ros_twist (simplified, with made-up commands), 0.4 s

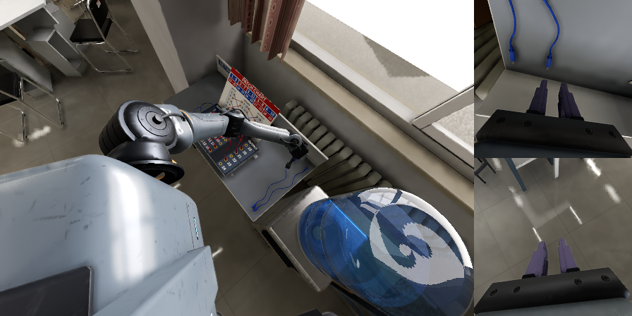R -278 33 820, -51 5 -86, -2 100 7, 24. L 612 306 894, 39 21 -89, -47 88 0, 24. Base. Head 74 69. Camera 175 54 1745, 10 35 -93, 96 -27 0

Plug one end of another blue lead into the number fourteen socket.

right_twist: {linear: {x: 0.000, y: 0.000, z: 0.000}, angular: {x: 0.00, y: 0.00, z: 0.00}}
right_gripper: {position: 0.024}
left_twist: {linear: {x: 0.029, y: -0.025, z: -0.056}, angular: {x: -0.01, y: -0.01, z: 0.03}}
left_gripper: {position: 0.024}
cmd_vel: {linear: {x: 0.000, y: 0.000}, angular: {z: 0.000}}
head: {pan: 0.00, tilt: 0.00}
